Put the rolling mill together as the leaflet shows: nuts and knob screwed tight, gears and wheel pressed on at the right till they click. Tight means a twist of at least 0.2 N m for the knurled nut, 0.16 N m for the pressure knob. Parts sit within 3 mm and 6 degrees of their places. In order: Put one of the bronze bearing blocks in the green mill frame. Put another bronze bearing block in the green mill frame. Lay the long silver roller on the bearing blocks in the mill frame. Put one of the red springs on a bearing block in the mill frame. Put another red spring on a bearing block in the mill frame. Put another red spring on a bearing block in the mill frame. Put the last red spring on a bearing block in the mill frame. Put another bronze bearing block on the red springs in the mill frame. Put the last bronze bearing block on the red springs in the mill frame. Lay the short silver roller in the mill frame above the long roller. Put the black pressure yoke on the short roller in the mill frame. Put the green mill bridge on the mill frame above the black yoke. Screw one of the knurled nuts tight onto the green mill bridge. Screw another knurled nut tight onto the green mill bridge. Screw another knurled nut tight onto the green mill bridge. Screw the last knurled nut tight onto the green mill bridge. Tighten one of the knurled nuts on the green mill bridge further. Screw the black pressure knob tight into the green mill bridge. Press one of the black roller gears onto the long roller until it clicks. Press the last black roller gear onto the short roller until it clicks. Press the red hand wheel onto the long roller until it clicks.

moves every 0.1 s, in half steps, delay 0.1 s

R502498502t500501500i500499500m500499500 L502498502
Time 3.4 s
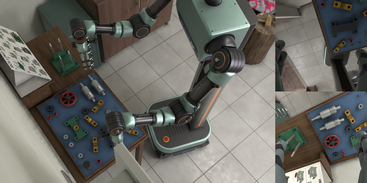C562 R439833474500600500529500404126t500425646i512574647m488574647e511799499 L485840362500600500471500596126t500575645i512426647m488426647e557808386

R503510506498496502500t500509500i500491500m500491500 L515504506
R506532515496488504500t500512500i500488500m500488500 L537514512
R513562526493478505500t500511500i500489500m500489500 L568528520
R518586538491466509500t500508499i500490499m500490499 L598540527
R521602545487460511500t500507500i500489500m500489500 L615548531
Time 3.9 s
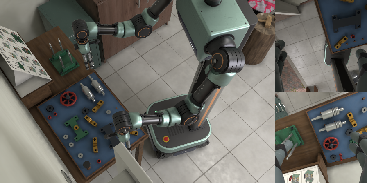C562 R441845479497600495544497410104t500438646i512560647m488560647e517806506 L498846365500600500471500596126t500575645i512426647m488426647e571814387

R523610549486458513500t500506500i500489500m500489500 L621550532
R521612549488458515500t500506500i500488500m500488500 L621550534
R517612546490458517500t500507500i500489500m500489500 L617550533
R515612544490460517500t500508500i500489500m500489500 L617550531
R517614542490462517500t500508500i500488500m500488500 L621550532
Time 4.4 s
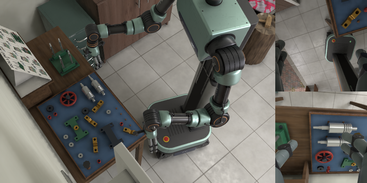C562 R445876491489598482575497434077t500448646i512543647m488543647e529815522 L530860374500600500471500596126t500575645i512426647m488426647e607817387

R515594532492470513500t500509500i500488500m500488500 L619548532
R510572521497482508500t500509500i500488500m500488500 L619550534
R505544511500492504500t500509500i500490500m500490500 L621552534
R502516502t500510500i500495500m500495500 L619550532
R502500500500500502500t500512500i500496500m500496500 L619550532
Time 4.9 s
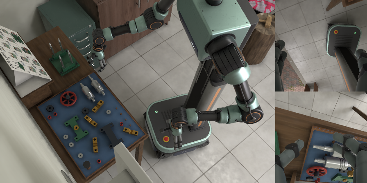C562 R447893495486596477585500447049t500462646i512528647m488528647e530816526 L562874383500600500471500596126t500575645i512426647m488426647e640803389

Rt500512500 L617552531
Rt500506498i500493498m500493498 L613554531
Rt500504500i500499500m500499500 L611558533
Rt500502500 L592556526
R500500500 L562550517
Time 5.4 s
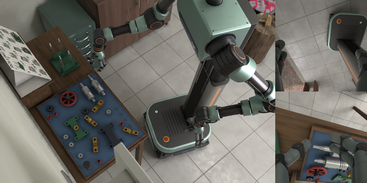C562 R447892495485596477585500447034t500472645i512524646m488524646e531816526 L589887390500600500471500596126t500575645i512426647m488426647e656791395

L533534510
L512514503
hold
hold
hold
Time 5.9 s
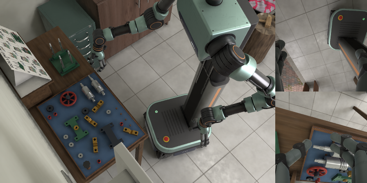C562 R447893495485596477584500447034t500473646i512525647m488525647e531816526 L595893392500600500471500596126t500575645i512426647m488426647e659789400

hold
hold
R502496502
L500498500
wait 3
B501500503
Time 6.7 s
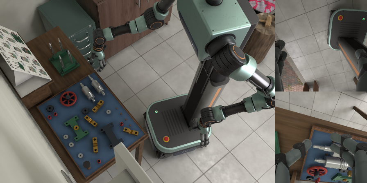C562 R447892495485596477584500446034t500473646i512525647m488525647e531816526 L595893392500600500471500596126t500575645i512426647m488426647e659789400

R502498500 B502500512
B505500525
B507500538
B510499548
B511499557
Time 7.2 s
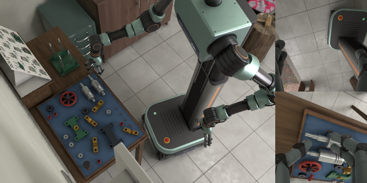C562 R443892479487596475590500456034t500473646i512525647m488525647e523816519 L600893391500600500461500592126t500575645i512426647m488426647e663789406

B513500567
B514500572
B515500577
B515500579
B515500578
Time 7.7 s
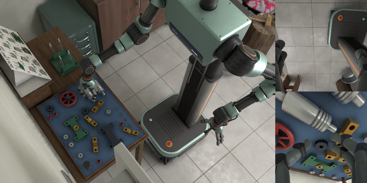C562 R439892440494596473598500478034t500473646i512525647m488525647e509816501 L613893393500600500440500580126t500575645i512426647m488426647e670789421

B515500575
L502498502 B514500572
B513500566
B511500556
B509500546
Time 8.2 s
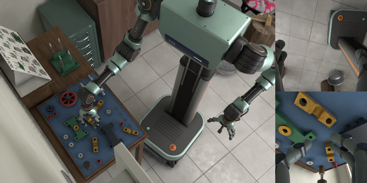C562 R447892395502596473600500507034t500473646i512525647m488525647e496816470 L627893399500600500420500560126t500575645i512426647m488426647e674788443

B507499535
B505499524
B502500511
hold
hold
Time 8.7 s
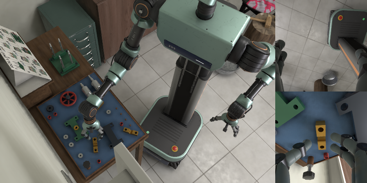C562 R451892383504596473599500514034t500473646i512525647m488525647e495816462 L631893401500600500416500554126t500575645i512426647m488426647e674788449

hold
hold
hold
R500516498
R498532496500498500500
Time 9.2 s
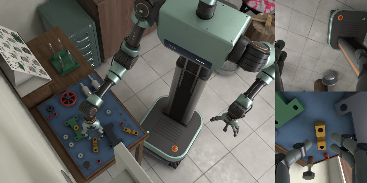C562 R451893384504596473599500514034t500473646i512525647m488525647e495816462 L631893401500600500416500554126t500575645i512426647m488426647e674789449

R500540496
R500542498
R500534500
R500522500
R502510502
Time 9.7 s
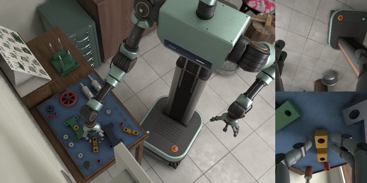C562 R451903383504596473599500515034t500473646i512525647m488525647e493814456 L631893401500600500416500554126t500575645i512426647m488426647e674789449

hold
hold
R500498502t500504500i500495500m500495500
Rt500512500i500488500m500488500
Rt500503499i500498499m500498499
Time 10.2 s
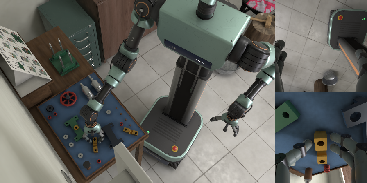C562 R451904383504596473599500515027t500477646i512521647m488521647e493814456 L631893401500600500416500554126t500575645i512426647m488426647e674789449

Rt500511496i500491497m500491497
Rt500505500i500495500m500499500
Rt500509498i500493499m500492499
Rt500516494i500487496m500485496
Rt500524488i500481491m500479491
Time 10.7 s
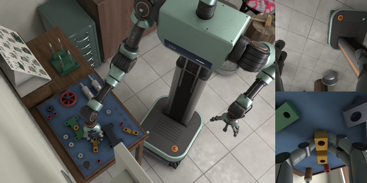C562 R451904383504596473599500515017t500483645i512516647m488518647e493814456 L631893401500600500416500554126t500575645i512426647m488426647e674789449

Rt500522489i500483492m500481492
Ri500483493m500481492
Rt500521490i500484494m500482493
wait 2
R500484500
R498464504500502500500
R484438518500510500500
R467418539500518500500t500520491i500484494
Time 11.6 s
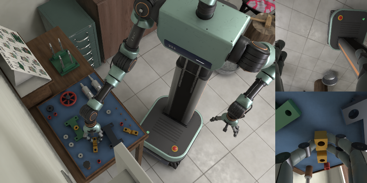C562 R451899383504596473599500514015t500484645i512515646m488517647e494815460 L631893401500600500416500554126t500575645i512426647m488426647e674789449

R451410557500526500500
R442414570500532500500
R435416577500536500500t500519491i500485494m500483493
R435420577500536502500
R433420577498536502500
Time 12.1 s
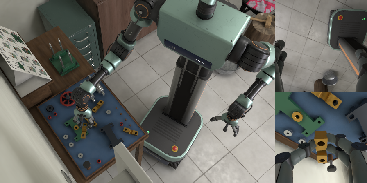C562 R436877400495596474599501486015t500484645i512515646m488516647e485814481 L631893401500600500416500554126t500575645i512426647m488426647e674788449

R433420577498538500500
R435422577498538500500
R433422577496538502500
R435428573496536502500
R438434571496534502500
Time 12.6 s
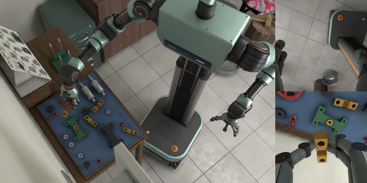C562 R419859419486596475590501456015t500484645i512515646m488516647e471803500 L631893401500600500416500554126t500575645i512426647m488426647e674789449

R456462553496524502500
R474490531496514502500
R490502515498508502500
R500500504
hold
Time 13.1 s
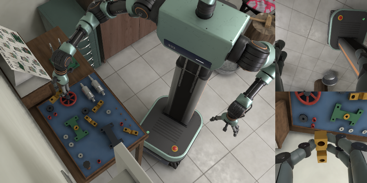C562 R408851431480595475579500439015t500484645i512515646m488516647e462788512 L631893401500600500416500554126t500575645i512426647m488426647e674789449

hold
hold
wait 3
R504496498
hold
hold
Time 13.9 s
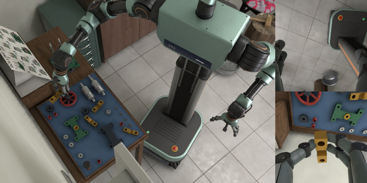C562 R408851431480595475579501439015t500484645i512515646m488516647e462788512 L631893401500600500416500554126t500575645i512426647m488426647e674789449

hold
B498497498
B493490492
B484479483
B476468473
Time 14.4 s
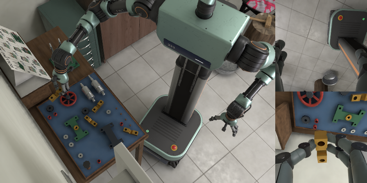C562 R407851435480595476578501438015t500484645i512515646m488516647e462788515 L629893402500600501417500555126t500575645i512426647m488426647e673789450

R496498516 B469459466
B465453461
B462450458
B462450458
B464454461
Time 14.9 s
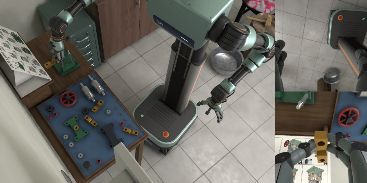C562 R394851494477595478568500427015t500484645i512515646m488516647e461788565 L609893428500600500426501567126t500575645i512426647m488426647e660788467

B467458464
B474466470
B482474478
B489485487
hold
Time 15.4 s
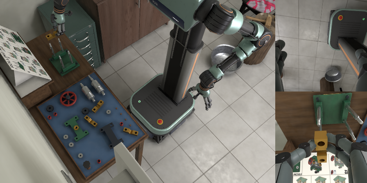C562 R392851531474595481561500420015t500484645i512515646m488516647e465788593 L599893444500600500433500574126t500575645i512426647m488426647e654788477

hold
Rm500482492
hold
hold
hold
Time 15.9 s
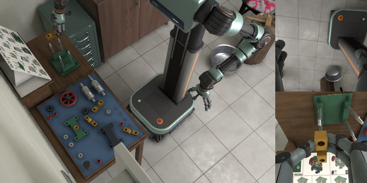C562 R392851530474595481560501420015t500484645i512515646m488516647e465788595 L599893443500600500433500574126t500575645i512426647m488426647e653789478

hold
hold
hold
hold
R497512492498498500500
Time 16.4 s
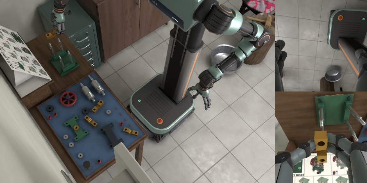C562 R392851531474595481560501420015t500484645i512515646m488516647e465788595 L599893444500600500433500574126t500575645i512426647m488426647e653789479

R491528487496496500500
R493538489
R497538494
R500530496500498500500
R502522498
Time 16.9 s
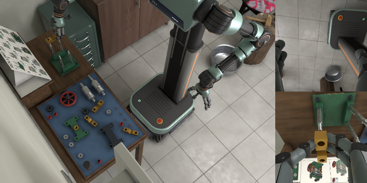C562 R390860528476595479562499422015t500484645i512515646m488516647e467796588 L599893444500600500433500574126t500575645i512426647m488426647e653789479

R504520500500500502500
R504526500
R502532502
R502540500
R502548500
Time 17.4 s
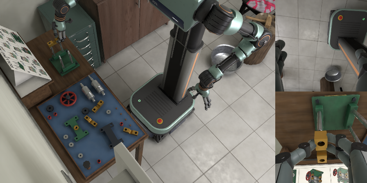C562 R390868529475595479562499422015t500484645i512515646m488516647e469799586 L599893444500600500433500574126t500575645i512426647m488426647e653789479

R502554498
R502560498
R502566498
R502568498
R502564498
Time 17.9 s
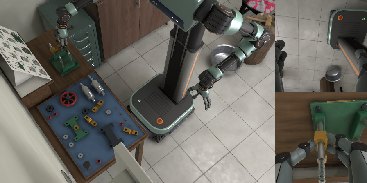C562 R390886529475595479562499422015t500484645i512515646m488516647e472806575 L599893444500600500433500574126t500575645i512426647m488426647e653789479

R502550498
R502530498
R502512498
hold
hold
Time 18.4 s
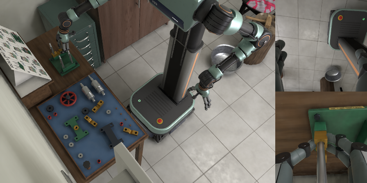C562 R390895529475595479562499422015t500484645i512515646m488516646e472808570 L599893444500600500433500574126t500575645i512426647m488426647e653789479

R502498498t500515494i500489496m500486494
Rt500505498i500496499m500495498
Rt500499500i500501500m500501500
Rt500498500i500502500m500502500
Rt500498500i500504500m500504500
Rt500497500i500505500m500505500
Rt500494500i500506500m500506500
Rt500494500i500505500
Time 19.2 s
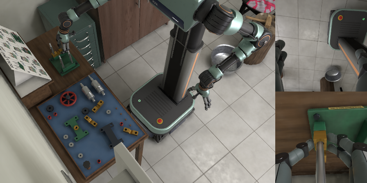C562 R390895528475595479562499422023t500479645i512518646m488520647e472808570 L599893444500600500433500574126t500575645i512426647m488426647e653789479

Rt500497500
hold
R500494500
R500480500
R502462502
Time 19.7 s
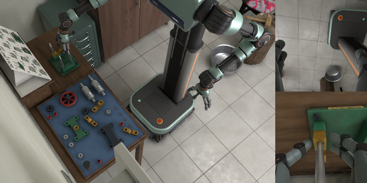C562 R390894528475595479562499422032t500475645i512523646m488524647e472808570 L599893444500600500433500574126t500575645i512426647m488426647e653789479

R502434502
R502410500
R502396500
R504396500t500499500i500502500m500501500
R504398498500502498500
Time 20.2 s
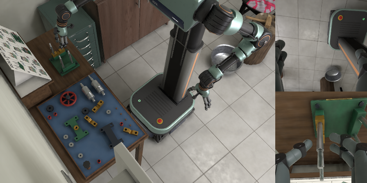C562 R390873529475594479562500422032t500475645i512523646m488524647e470801584 L599893444500600500433500574126t500575645i512426647m488426647e653789479

R512404497500508496500
R535434494499526492500m500501500
R558464486499544488500
R580502473502566484500
R595526458502584482500
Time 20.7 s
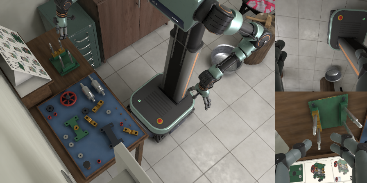C562 R399856527477596485542496409034t500474645i512525646m488525647e471798590 L599893444500600500433500574126t500575645i512426647m488426647e653789479

R597542447504594486500
R591548440505596489500
R583550429507596493500
R573552422508596497500
R568556413510598503500
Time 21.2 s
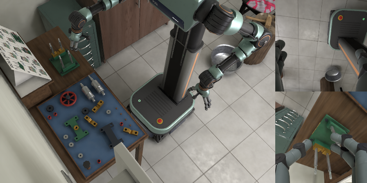C562 R423868512484598507458499409035t500474645i512525646m488526647e492819559 L599893444500600500433500574126t500575645i512426647m488426647e653789479

R559560410511592505500
R544568414509578507500
R530576427507562509500
R517572454505538507500
R506558481502516504500
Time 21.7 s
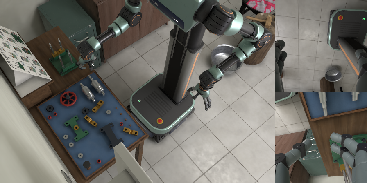C562 R436884492490597524410502457035t500474645i512525646m488526647e499819532 L599893444500600500433500574126t500575645i512426647m488426647e653789479

R500532496500506502500
R500510502
hold
hold
hold
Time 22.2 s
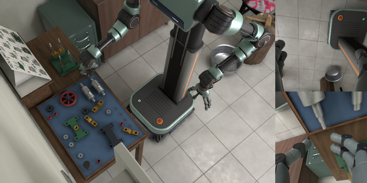C562 R436893489490596526407501464035t500474645i512525646m488526647e497817527 L599893444500600500433500574126t500575645i512426647m488426647e653789479

hold
R500500504
R498500504
hold
R500498502
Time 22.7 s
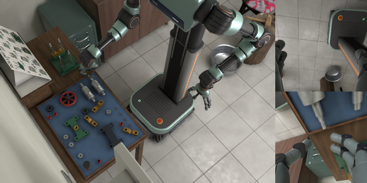C562 R436893489490596526407500464035t500474645i512525646m488526647e497817528 L599893444500600500433500574126t500575645i512426647m488426647e653789479

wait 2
B500500502
B500500509
B501501520
B501501531
B501502541
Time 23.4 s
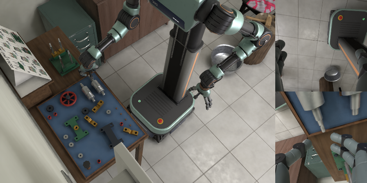C562 R437893484489596526408500460035t500474645i512525646m488526647e496817524 L602893445500600500430500571126t500575645i512426647m488426647e655789483

B501502551
B502503558
B503503566
B503503570
B502503576
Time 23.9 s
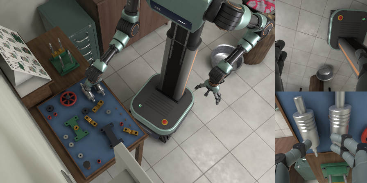C562 R447893457484596523419500442035t500474645i512525646m488526647e497817507 L616893453500600500417500555126t500575645i512426647m488426647e661788502

B502503579
B502504581
B503504580
B503504581
B502503577
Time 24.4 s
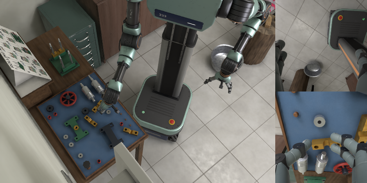C562 R467893426479596518437501422035t500474645i512525646m488526647e501817489 L632893467500600500405500531126t500575645i512426647m488426647e662788524

B502503574
B502503568
B502503561
B502502552
B502501544
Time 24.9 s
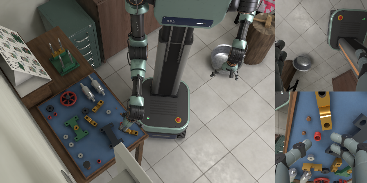C562 R495893402475596512459501409035t500474645i512525646m488526647e511817472 L643893484500600500400500505126t500575645i512426647m488426647e657788547

B501501534
B500501524
B500501513
hold
hold
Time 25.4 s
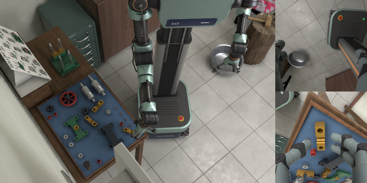C562 R509893394473596509470500405035t500474645i512525646m488526647e516817465 L646893493500600500400500494126t500575645i512426647m488426647e653788557

hold
hold
R494514503500502500500
R489530507
R491540507
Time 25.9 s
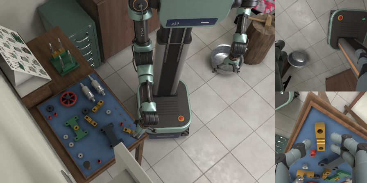C562 R508894394474596509470500405035t500474645i512525646m488526647e516817465 L646893493500600500400500494126t500575645i512426647m488426647e653789557

R498542504
R500534502
R500522500
R500512500
hold
